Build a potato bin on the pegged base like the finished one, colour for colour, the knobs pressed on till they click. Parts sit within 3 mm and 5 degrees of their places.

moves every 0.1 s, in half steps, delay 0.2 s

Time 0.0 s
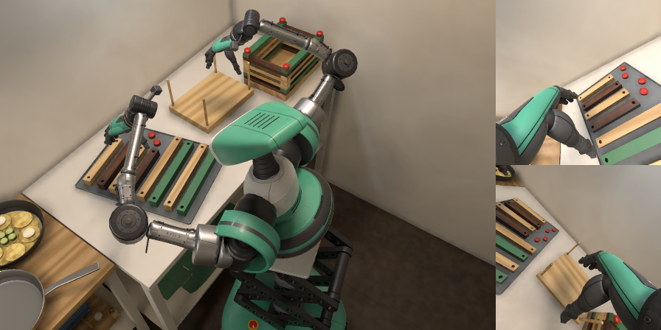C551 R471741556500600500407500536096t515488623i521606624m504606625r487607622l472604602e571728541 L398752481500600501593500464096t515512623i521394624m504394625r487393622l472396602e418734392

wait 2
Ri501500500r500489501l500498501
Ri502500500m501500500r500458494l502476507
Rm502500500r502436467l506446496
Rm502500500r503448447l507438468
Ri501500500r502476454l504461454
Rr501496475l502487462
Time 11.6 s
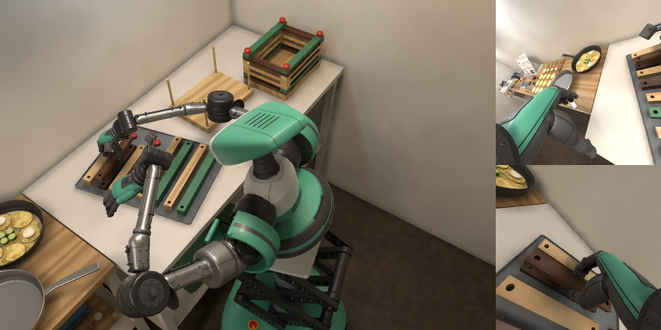C551 R369796502500600499406500535025t515526624i524566625m506567624r490541557l478541551e468762531 L411752421500600500599500515096t515512623i521394624m504394625r487393622l472396602e436726342

Ri498489497
hold
R500496500t502519494 L501496499
R500486500e501496496 L503488500e493500505
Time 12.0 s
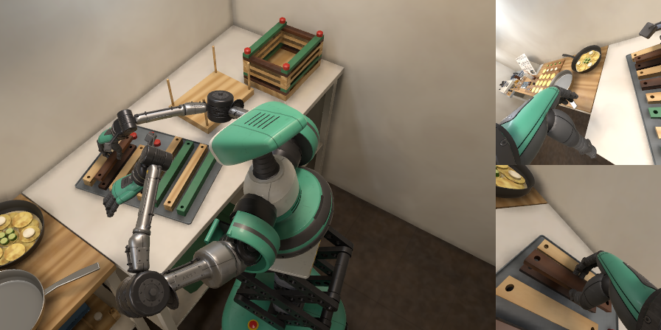C551 R369796502500600499406500535025t515526624i524566625m506566624r490543556l478542551e468762531 L410752421500600500599500515096t515512623i521394624m504394625r487393622l472396602e436726342

R501474499e504492490 L503476500e489496506
R503462497501500501500e506482484 L503466500e492486506
R504456498e507476480 L504458498e495478506
R503448500e506470478 L504450498500498503500e496472507
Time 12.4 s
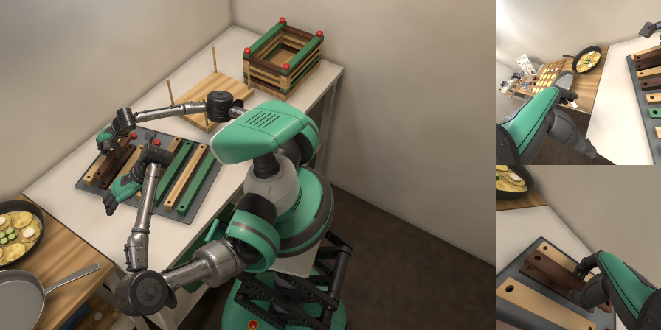C551 R369792502500600499406500535025t515526624i524566625m506566624r490543556l478542551e469760529 L411748421500600500599500515096t515512623i521394624m504394625r487393622l472396602e435725343

R500452500e505468480 L501452499e499472507
R500464500500500500500e505470483 L500462500500500500500e499474504
R500466500e506468484 L499464501e500472503
R500464500e508464485 L500464500e503470503
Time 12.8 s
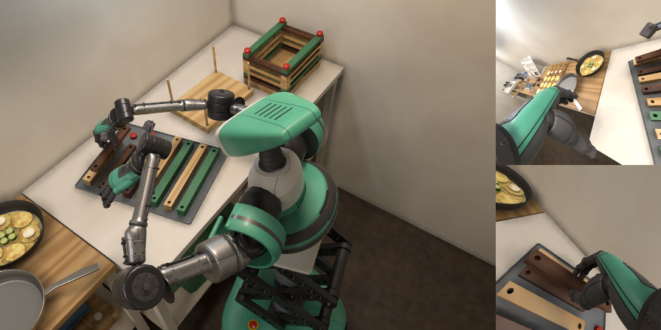C551 R369781502499600500406499535025t515526624i524566625m506566624r490543556l478542551e470753524 L411738421499600500599501515096t515512623i521394624m504394625r487393622l472396602e435719345

R501464499e506466484 L503466500e504470501
R501464499e506466484 L501466501e503472503
R501462501e506464484 L500460500e502470504
R500462500e506462484 L500462500e503468503
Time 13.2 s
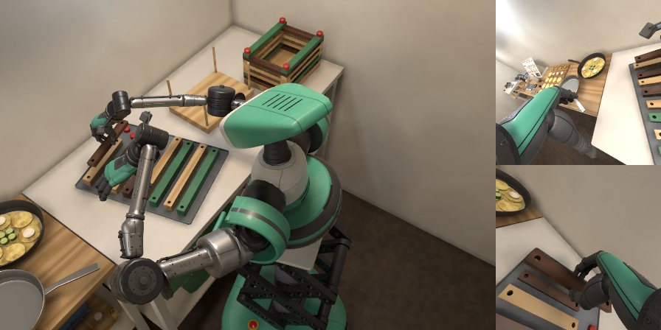C551 R369774502499600500406499535025t515526624i524566625m506566624r490543556l478542551e471746521 L411730421499600500599501515096t515512623i521394624m504394625r487393622l472396602e435712345

R500460500e505460483 L500460500e503468503
R500458500e505460483 L500458500e502468504
R500460500e503460484 L500460500e503466503
R500462500e505462486 L500462500e504466501
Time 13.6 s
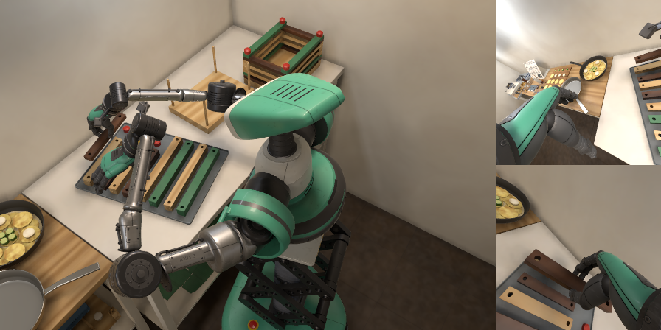C551 R369765502499600500407499536025t515526624i524566625m506566624r490543556l478542551e472737517 L411721421499600500599501515096t515512623i521394624m504394625r487393622l472396602e436705346

R500466500e505462486 L500464500e504466501
R500460500e503458484 L499462501e504462501
R500456500e503456484 L499456501e504458501
R500458500e503458484 L500456500e504460501
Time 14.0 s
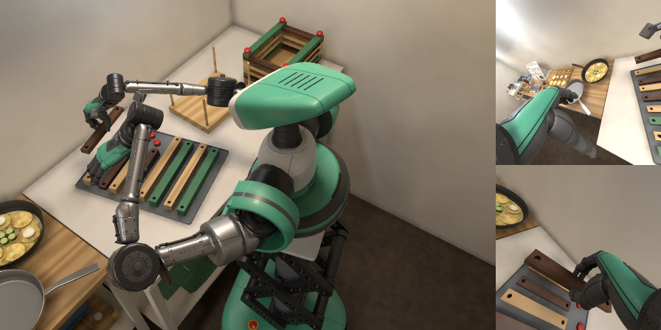C551 R369758502499600500407499536025t515526624i524566625m506566624r490543556l478542551e472731515 L411714421499600500599501515096t515512623i521394624m504394625r487393622l472396602e436700346

R501460499e502460483 L500460500e504462501
R501462499e502460483 L500460500e503460500
R500466500499500499500e503462484 L500466500e504460498
R500474500e502470486 L500476500499500499500e503466497
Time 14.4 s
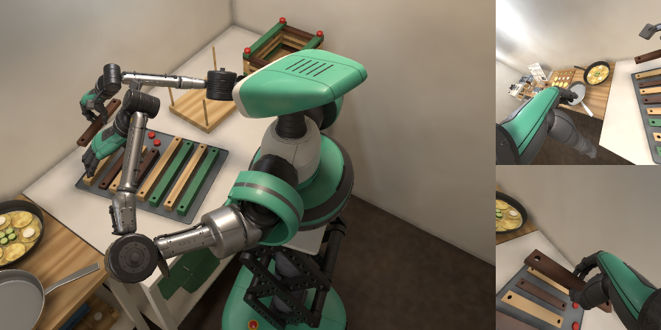C551 R369749502499600500407499536025t515526624i524566625m506566624r490543556l478542551e473721511 L411705421499600500599501515096t515512623i521394624m504394625r487393622l472396602e437691347

R500488500e501486490 L500486500e501480499
Re500500492
hold
hold
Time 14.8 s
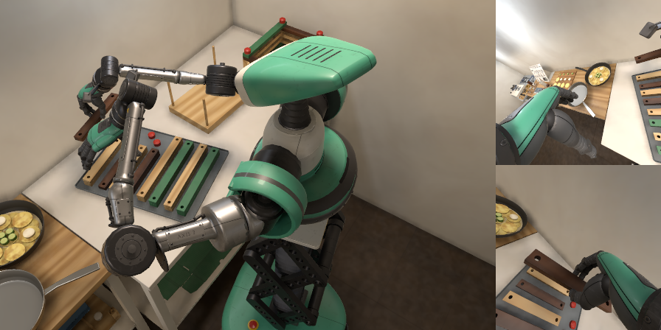C551 R369744502500600499407500536025t515526624i524566625m506566624r490543556l478542551e473716508 L411699421500600500599500515096t515512623i521394624m504394625r487393622l472396602e438684346

L500496500
hold
B500500501
B497499506
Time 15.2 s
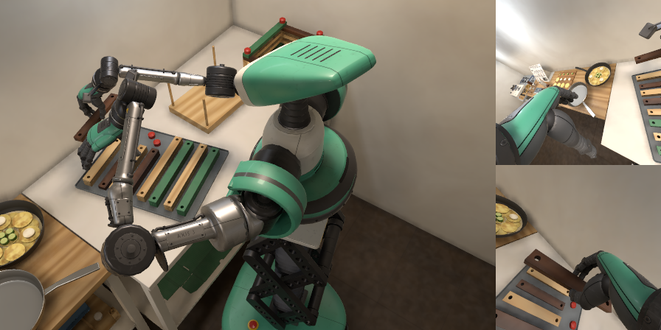C551 R369744502500600499407500536025t515526624i524566625m506566624r490543556l478542551e473716508 L410699421500600500599500515096t515512623i521394624m504394625r487393622l472396602e438684346

B494497514
B490494523
B486492532
B482491541
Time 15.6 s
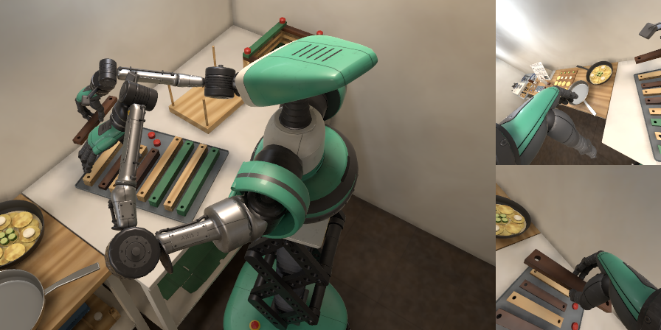C551 R368744497500600499405500532025t515526624i524566625m506566624r490543556l478542551e473716506 L413700417500600500598500519096t515512623i521394624m504394625r487393622l472396602e444684343

B480489549
B477487556
B474485562
B472484567
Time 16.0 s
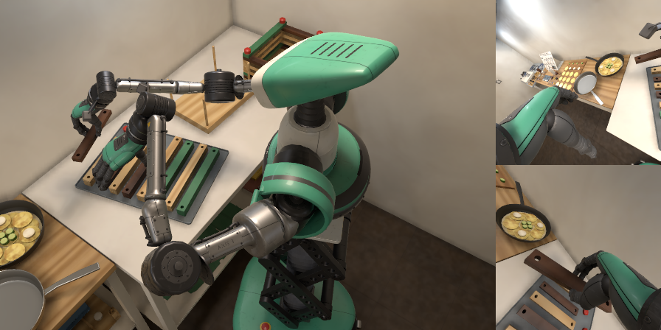C551 R370744475500600499402500518025t515526624i524566625m506566624r490543556l478542551e472716500 L426699403500600500594500533096t515512623i521394624m504394625r487393622l472396602e466684334

B470482572
B468481577
B467480580
B466480581
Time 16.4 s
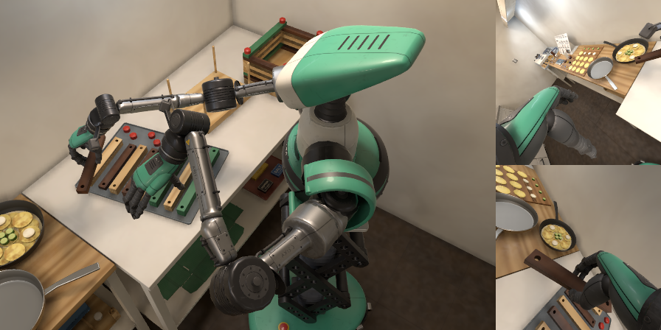C551 R379744444500600499400500497025t515526624i524566625m506566624r490543556l478542551e474716490 L449699386500600500585500552096t515512623i521394624m504394625r487393622l472396602e503684327

B466480582
B466480582
B467480581
B468481579
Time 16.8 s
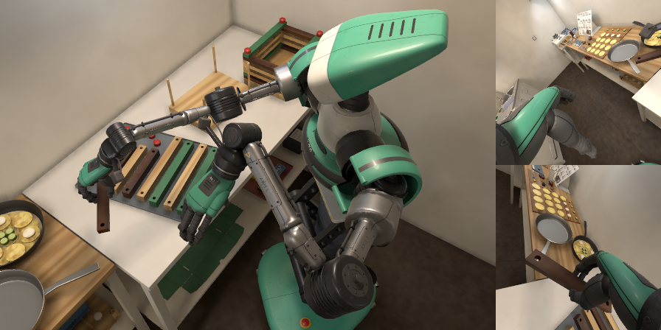C551 R397744412500600499404500472025t515526624i524566625m506566624r490543556l478542551e477716479 L479699372500600500570500572096t515512623i521394624m504394625r487393622l472396602e546684329

B469482576
B470483571
B472484566
B475485560
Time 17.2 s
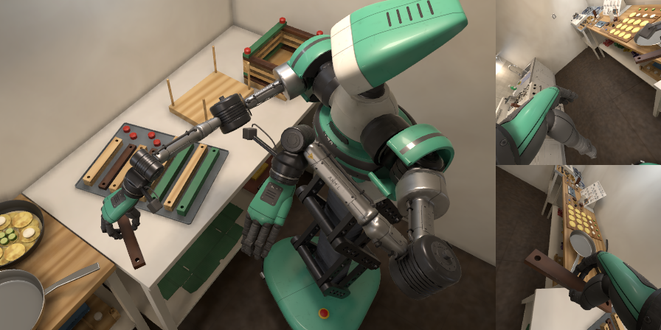C551 R420743387500600499413500451025t515526624i524566625m506566624r490543556l478542551e483716471 L509699367500600500552500586096t515512623i521394624m504394625r487393622l472396602e584684340

B478487554
B481489547
B484491539
B487493530
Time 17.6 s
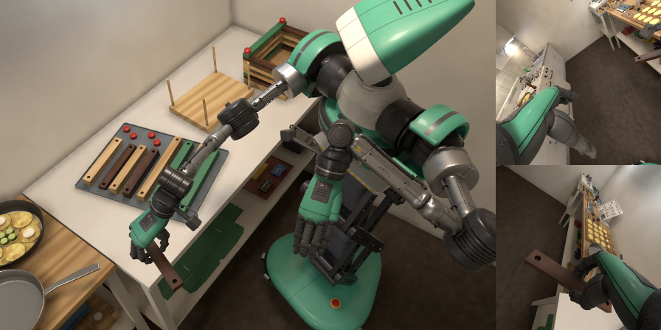C551 R440743373500600499422500437025t515526624i524566625m506566624r490543556l478542551e488716465 L531699368500600500537500593096t515512623i521394624m504394625r487393622l472396602e609684353

B491496521
B495498512
hold
hold
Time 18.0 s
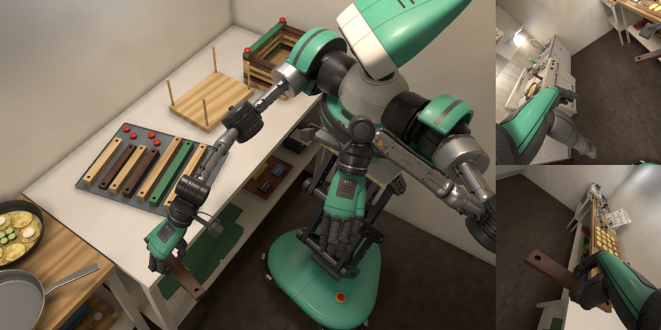C551 R448743368500600499426500432025t515526624i524566625m506566624r490543556l478542551e490716463 L540699369500600500531500595096t515512623i521394624m504394625r487393622l472396602e618684359

hold
hold
hold
hold
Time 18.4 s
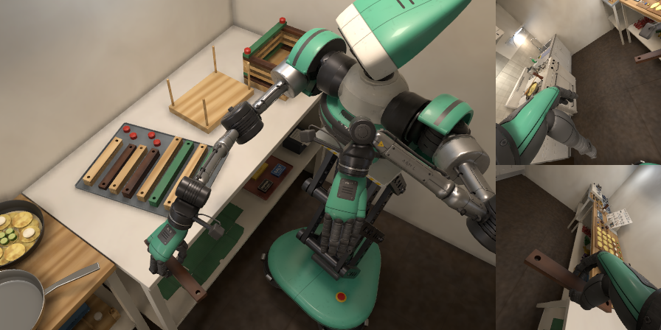C551 R448744367501600499426500432025t515526624i524566625m506566624r490543556l478542551e490716463 L539699368500600500530500595096t515512623i521394624m504394625r487393622l472396602e619684359

Re507506495
Re514514491
R501500499e519518488
Re521518486
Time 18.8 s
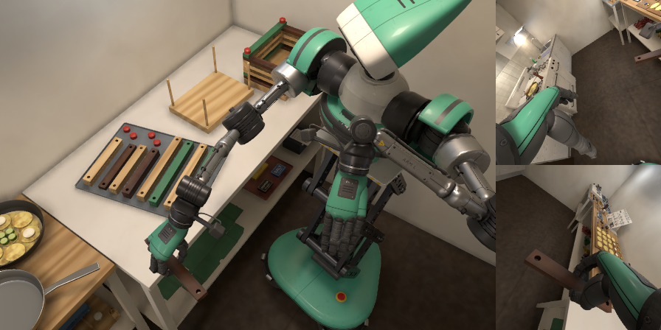C551 R448743367501600499426500432025t515526624i524566625m506566624r490543556l478542551e492717462 L540699368500600500530500595096t515512623i521394624m504394625r487393622l472396602e619684359

hold
hold
hold
hold
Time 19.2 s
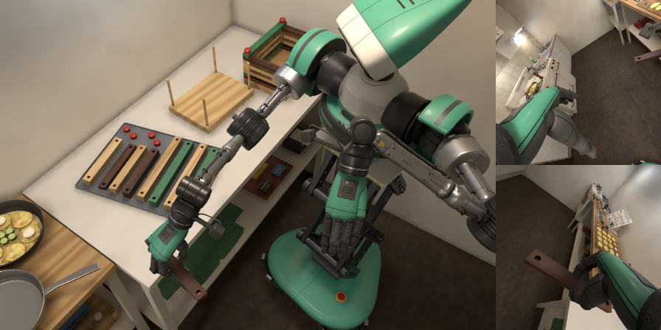C551 R449743367501600499426500432025t515526624i524566625m506566624r490543556l478542551e494719461 L540699368500600500530500595096t515512623i521394624m504394625r487393622l472396602e619684359

R498502520
R496504540500498500500e489540530
R491506570e480558552
R488506594500498500500e460554583
R487512613501496499500e452550604
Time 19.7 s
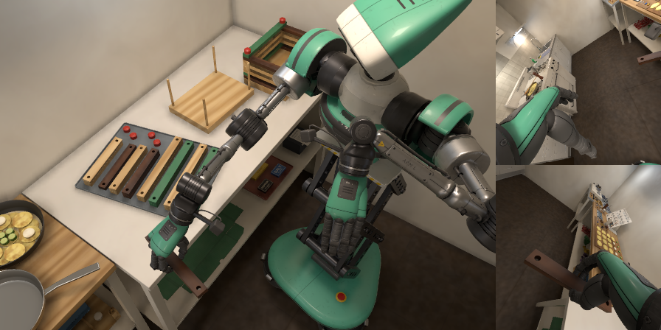C551 R448744371500600499427500432025t515526624i524566625m506566624r490543556l478542551e493724464 L540699368500600500530500595096t515512623i521394624m504394625r487393622l472396602e619684359

R486512620501496499500e460542610
R486514622501496499500e470538611
R488510621e482532610
R488512621501496499500e490528610
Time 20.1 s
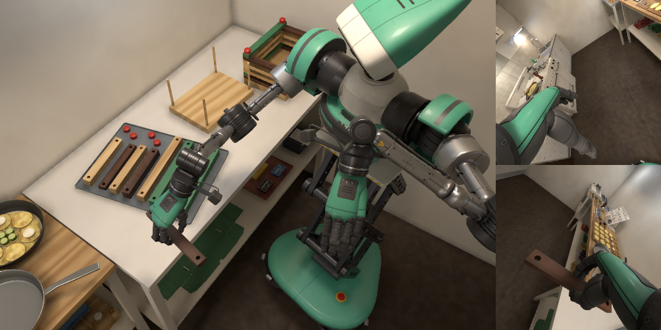C551 R445746397500600499428499430025t515526624i524566625m506566624r490543556l478542551e483737490 L540699368500600500530500595096t515512623i521394624m504394625r487393622l472396602e619684359

R486512622
R485512624501496499500
R486512622
R486512622501496499500
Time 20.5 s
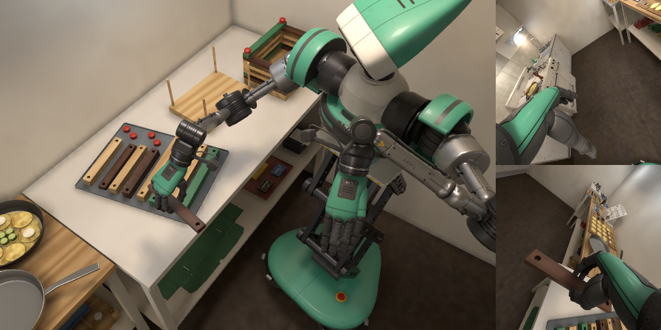C551 R442749423500600499430499429025t515526624i524566625m506566624r490543556l478542551e482742514 L540699368500600500530500595096t515512623i521394624m504394625r487393622l472396602e619684359

R486512622
R485510621501496499500
R485510621e540490598
R486512622501498499500e551498587
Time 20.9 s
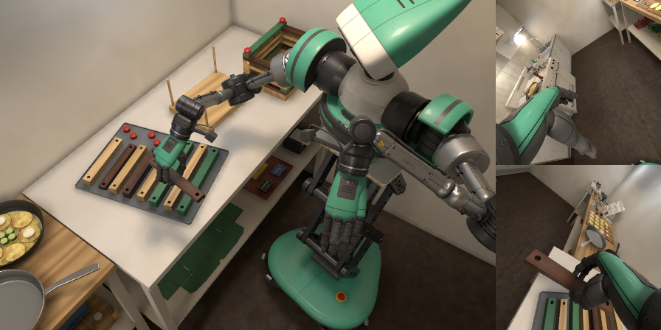C551 R439752449500600499432499427025t515526624i524566625m506566624r490543556l478542551e488741539 L540699368500600500530500595096t515512623i521394624m504394625r487393622l472396602e619684359

R488512621501496499500e557506571
R485512621501496499500e559514554
R486512622501496499500
R486512622
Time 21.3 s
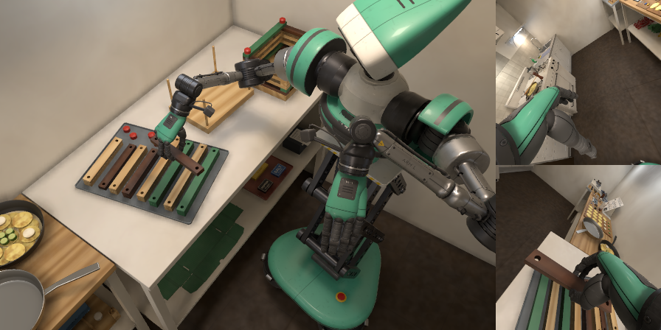C551 R436754475500600499434499425025t515526624i524566625m506566624r490543556l478542551e500743554 L540699368500600500530500595096t515512623i521394624m504394625r487393622l472396602e619684359

R486512622501498499500
R486514622501496499500
R486514622
R486514622499498499500
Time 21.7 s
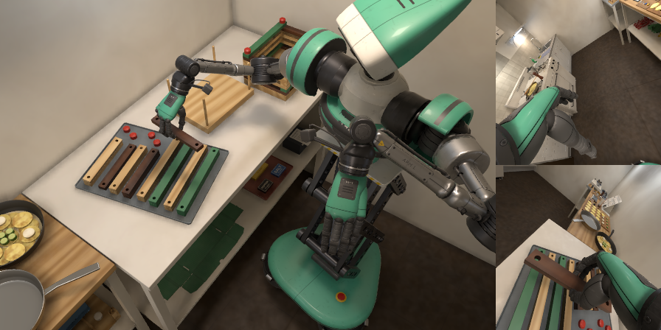C551 R433756501500600500435500424025t515526624i524566625m506566624r490543556l478542551e511747560 L540699368500600500530500595096t515512623i521394624m504394625r487393622l472396602e619684359

R485514621499496499500
R485514621
R486514620501498499500
R489512614503496500500
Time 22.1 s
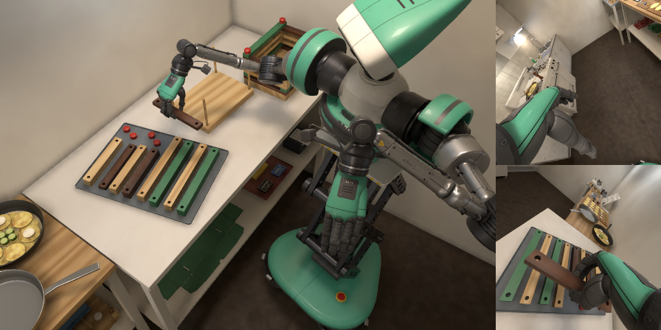C551 R430759528500600499437499422025t515526624i524566625m506566624r490543556l478542551e516747562 L540699368500600500530500595096t515512623i521394624m504394625r487393622l472396602e619684359

R490510601
R492510574
R495508547500500500500
R497504521
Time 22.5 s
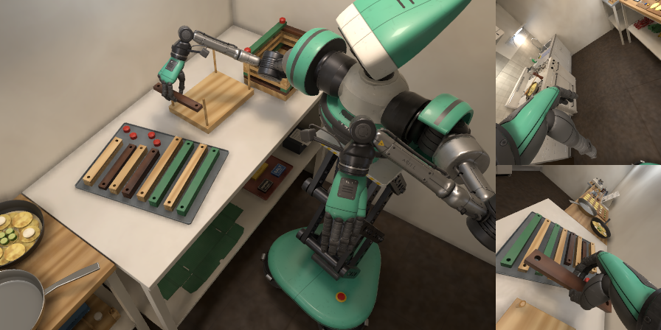C551 R427762549500600500439500421025t515526624i524566625m506566624r490543556l478542551e516745564 L540699368500600500530500595096t515512623i521394624m504394625r487393622l472396602e619684359

hold
hold
hold
Rt503519495m500492498l501499504
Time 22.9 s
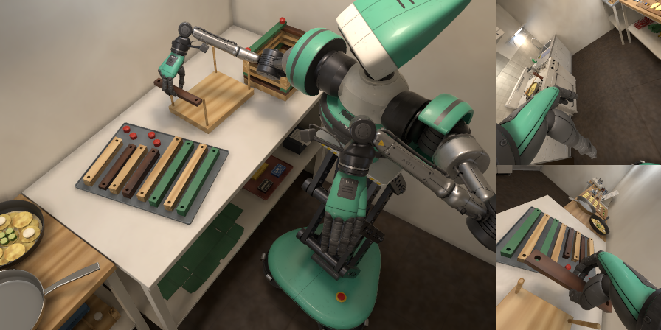C551 R427763555500600500439500421025t515526624i524566625m506566624r490543556l478542551e515744565 L540699368500600500530500595096t515512623i521394624m504394625r487393622l472396602e619684359

hold
Rl501498504
Rt502519495m500492497l502498502
Rl502498502
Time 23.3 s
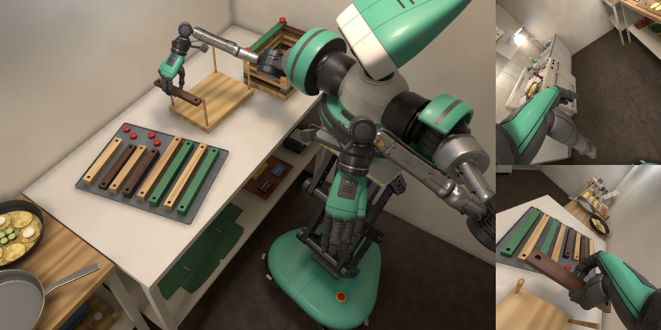C551 R427763555500600500439500421025t515526624i524566625m506566625r490543556l478541554e515744565 L540699368500600500530500595096t515512623i521394624m504394625r487393622l472396602e619684359

Rl502498502
hold
hold
hold
R508498512500496500500
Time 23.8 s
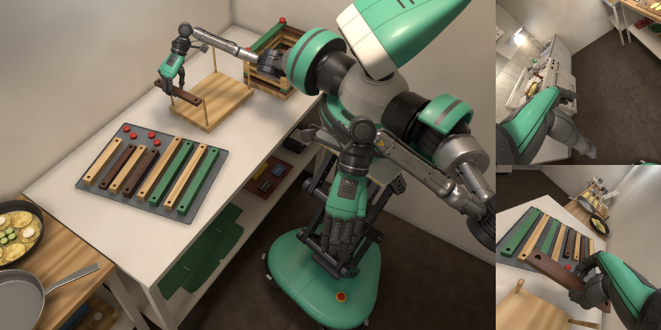C551 R427763555500600500439500421025t515526624i524566625m506566625r490543556l480538556e515744565 L540699368500600500530500595096t515512623i521394624m504394625r487393622l472396602e619684359

R515498522501494501500
R512500516
R506500505500498500500
hold
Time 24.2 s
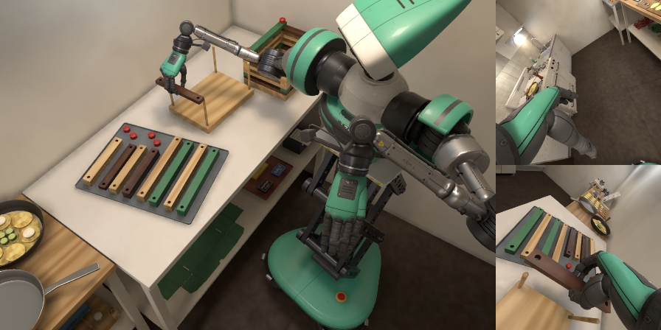C551 R428763558499600500441500420025t515526624i524566625m506566625r490543556l480538556e516743565 L540699368500600500530500595096t515512623i521394624m504394625r487393622l472396602e619684359

hold
hold
hold
R500498500
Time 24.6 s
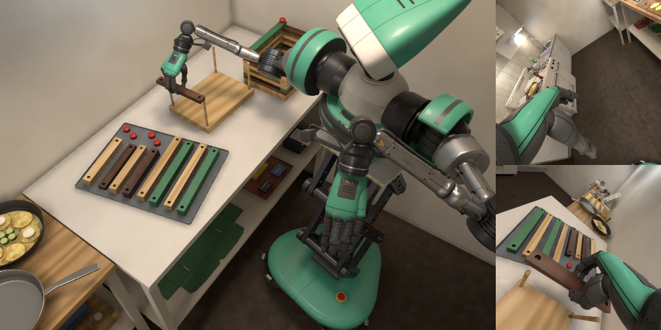C551 R429763558500600500441500419025t515526624i524566625m506566625r490543556l480538556e516744566 L540699368500600500530500595096t515512623i521394624m504394625r487393622l472396602e619684359

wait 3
R506500508
R511500518501500501500
R515502522
R514504521503500503500
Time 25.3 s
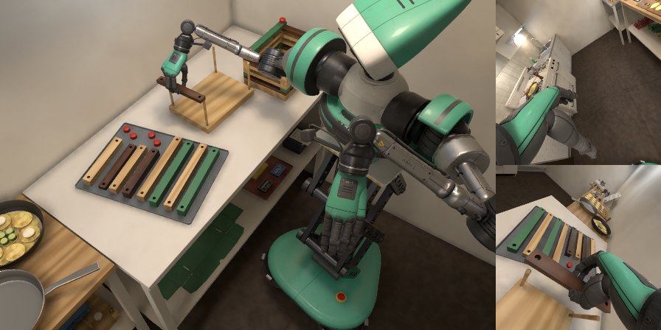C551 R429763559499600500441500419025t515526624i524566625m506566625r490543556l480538556e516744566 L540699368500600500530500595096t515512623i521394624m504394625r487393622l472396602e619684359

R509506514
R503508506
R503508500
R503508497
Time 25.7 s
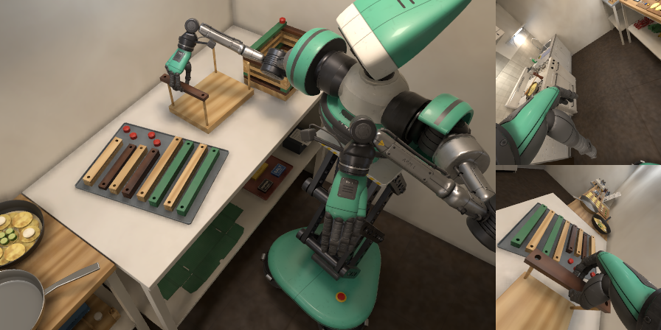C551 R432764563498600502441500419025t515526624i524566625m506566625r490543556l480538556e519745566 L540699368500600500530500595096t515512623i521394624m504394625r487393622l472396602e619684359

R500506497
R497506500
hold
R497506503
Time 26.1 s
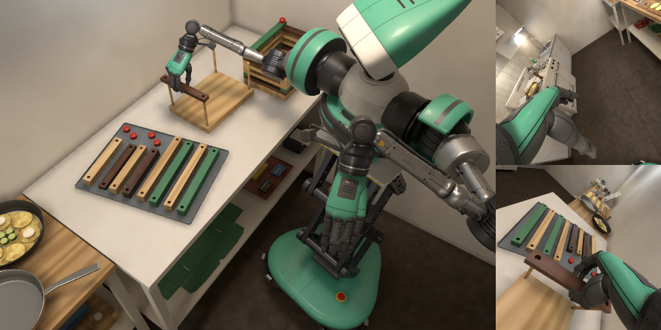C551 R432765563498600502441500419025t515526624i524566625m506566625r490543556l480538556e520745566 L540699368500600500530500595096t515512623i521394624m504394625r487393622l472396602e619684359

R500502503
R503502503
R501504501
R500504500
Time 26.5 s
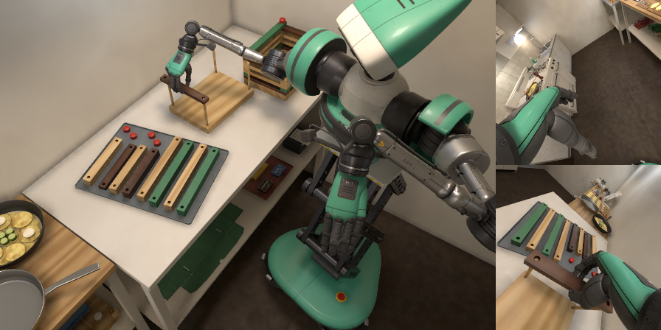C551 R432766563498600502441500419025t516526624i524566625m506566625r490543556l480538556e520745566 L540699368500600500530500595096t515512623i521394624m504394625r487393622l472396602e619684359

R499502499
hold
hold
R499500499499498501500
hold
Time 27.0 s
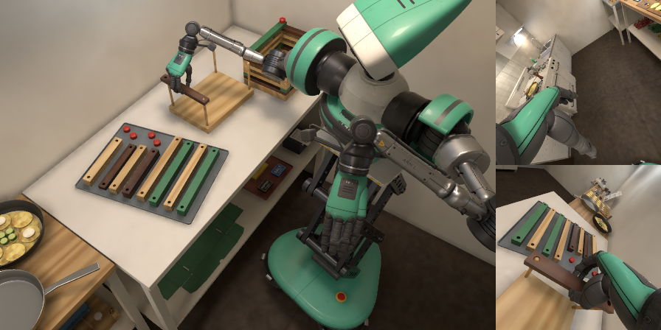C551 R432767563498600502441500419025t516526624i524566625m506566625r490543556l480538556e520745566 L540699368500600500530500595096t515512623i521394624m504394625r487393622l472396602e619684359

R499502499499498499500
hold
hold
hold
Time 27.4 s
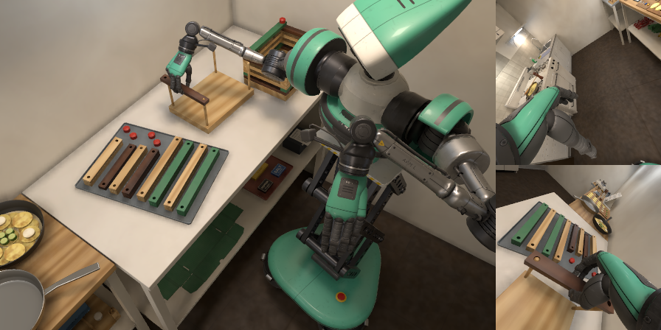C551 R432767563498600501442500418025t516526624i524566625m506566624r490543556l480538556e519745566 L540699368500600500530500595096t515512623i521394624m504394625r487393622l472396602e619684359

R501502501500502500500
hold
hold
R500502500
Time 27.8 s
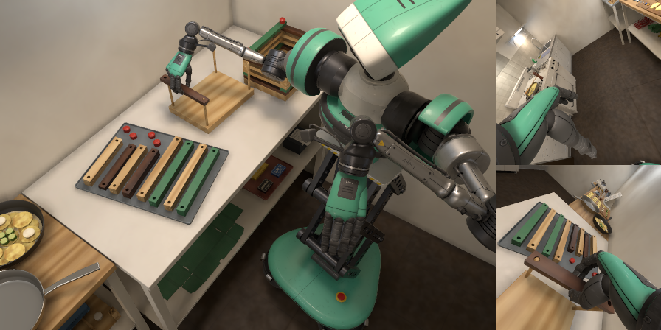C551 R432767563498600501442500419025t516526624i524566625m506566625r490543556l480538556e520745565 L540699368500600500530500595096t515512623i521394624m504394625r487393622l472396602e619684359

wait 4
R499504501
R500504503500502500500
hold
hold
R500504500500498500500
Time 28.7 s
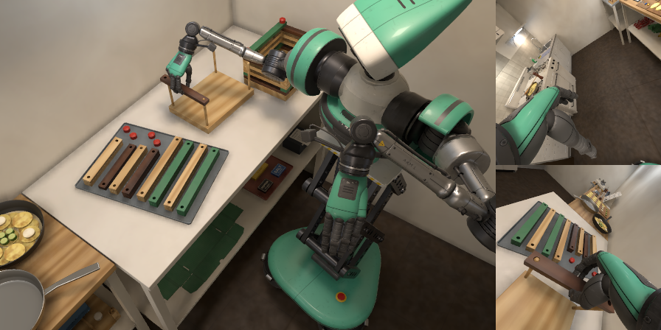C551 R432767563498600502441500419025t515526624i524566625m506566625r490543556l480538556e520746565 L540699368500600500530500595096t515512623i521394624m504394625r487393622l472396602e619684359

R499504499500496500500
R499504499499496499500
hold
R499506501500502500500
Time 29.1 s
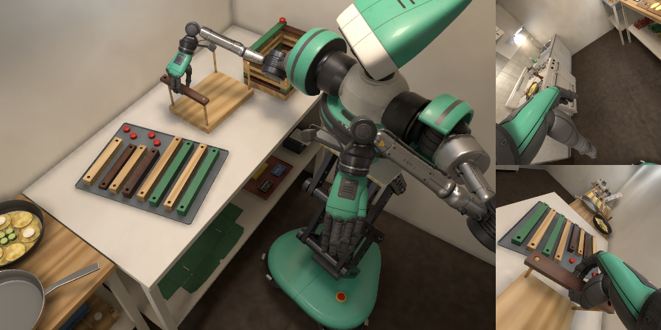C551 R432767563497600502442500418025t516526624i524566625m506566624r490543556l480538556e520745565 L540699368500600500530500595096t515512623i521394624m504394625r487393622l472396602e619684359

hold
hold
hold
hold
